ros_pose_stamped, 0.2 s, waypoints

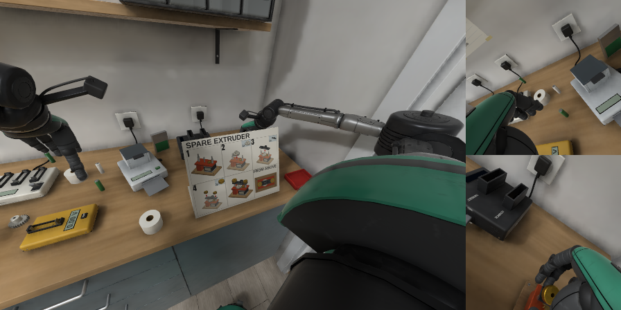R 473 -517 92, -2 12 -99, 94 -34 -6, 31, tips 15 23 124, 24 69 125, 7 70 125, -10 40 66, -21 39 60. L 543 -1 225, 0 0 -100, -100 0 0, 96, tips 15 12 123, 21 -106 124, 4 -106 125, -13 -107 122, -28 -104 102. Base. Head -44 33. Camera 108 -60 476, 55 -58 -61, -69 -73 7
right_pose: {position: {x: 0.4734, y: -0.5173, z: 0.0916}, orientation: {x: -0.817, y: -0.574, z: -0.026, w: 0.055}}
right_gripper: {position: 0.0313}
right_thumb: {thumb_x: 0.0152, thumb_y: 0.0231, thumb_z: 0.1240}
right_index: {index_x: 0.0236, index_y: 0.0693, index_z: 0.1253}
right_middle: {middle_x: 0.0066, middle_y: 0.0696, middle_z: 0.1248}
right_ring: {ring_x: -0.0097, ring_y: 0.0399, ring_z: 0.0658}
right_little: {little_x: -0.0209, little_y: 0.0391, little_z: 0.0596}
left_pose: {position: {x: 0.5425, y: -0.0013, z: 0.2249}, orientation: {x: 0.707, y: -0.707, z: 0.001, w: 0.001}}
left_gripper: {position: 0.0960}
left_thumb: {thumb_x: 0.0150, thumb_y: 0.0120, thumb_z: 0.1231}
left_index: {index_x: 0.0211, index_y: -0.1057, index_z: 0.1242}
left_middle: {middle_x: 0.0040, middle_y: -0.1062, middle_z: 0.1253}
left_ring: {ring_x: -0.0126, ring_y: -0.1069, ring_z: 0.1215}
left_little: {little_x: -0.0281, little_y: -0.1044, little_z: 0.1022}
base: {forward: 0.0000, left: 0.0000, turn_left: 0.000}
head: {pan: -0.760, tilt: 0.582}

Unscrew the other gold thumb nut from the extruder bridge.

right_pose: {position: {x: 0.4768, y: -0.5331, z: 0.0909}, orientation: {x: -0.816, y: -0.575, z: -0.035, w: 0.040}}
right_gripper: {position: 0.0311}
right_thumb: {thumb_x: 0.0149, thumb_y: 0.0234, thumb_z: 0.1242}
right_index: {index_x: 0.0238, index_y: 0.0703, index_z: 0.1254}
right_middle: {middle_x: 0.0063, middle_y: 0.0698, middle_z: 0.1249}
right_ring: {ring_x: -0.0097, ring_y: 0.0396, ring_z: 0.0655}
right_little: {little_x: -0.0207, little_y: 0.0391, little_z: 0.0597}
left_pose: {position: {x: 0.5424, y: -0.0025, z: 0.2244}, orientation: {x: 0.707, y: -0.707, z: 0.000, w: 0.000}}
base: {forward: 0.0004, left: -0.0003, turn_left: 0.000}
